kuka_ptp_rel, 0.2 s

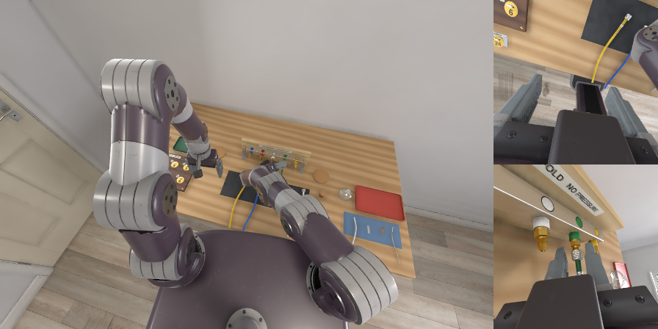R joints -34 107 4 37 93 -68 -102, 586 -80 80, 64 -68 -34, -6 -49 87, 28. L joints 6 18 27 114 0 22 -6, 378 221 282, 0 0 -100, 0 -100 0, 94. Torso joints 930. Camera 11 13 942, 54 8 -84, 15 -99 0

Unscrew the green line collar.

R: PTP_REL {A1 0.13, A2 -0.31, A3 0.19, A4 0.26, A5 -0.08, A6 0.39, A7 0.31}
L: PTP_REL {A1 -0.01, A2 0.08, A3 -0.03, A4 -0.09, A5 0.02, A6 0.05, A7 -0.02}
